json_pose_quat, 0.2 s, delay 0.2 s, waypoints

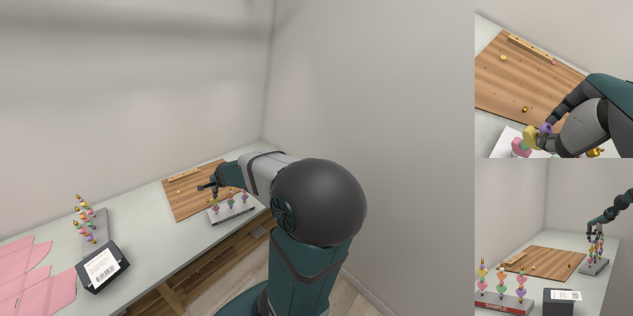R 513 15 174, 2 12 -99, 98 -17 -1, 6, tips 15 31 124, 16 60 126, 6 44 67. Base. Camera 19 135 717, 74 -35 -57, -43 -90 0
{"arm": {"position": [0.513, 0.015, 0.174], "rotation": [0.041, -0.765, -0.641, -0.045], "gripper": 0.006, "thumb": [0.015, 0.031, 0.124], "index": [0.016, 0.060, 0.126], "middle": [0.006, 0.044, 0.067]}, "base": [0.000, 0.000, 0.000]}

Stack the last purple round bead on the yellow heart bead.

{"arm": {"position": [0.513, 0.015, 0.156], "gripper": 0.000, "thumb": [0.016, 0.037, 0.123], "index": [0.016, 0.056, 0.124], "middle": [0.006, 0.043, 0.068]}, "base": [0.001, 0.000, 0.000]}
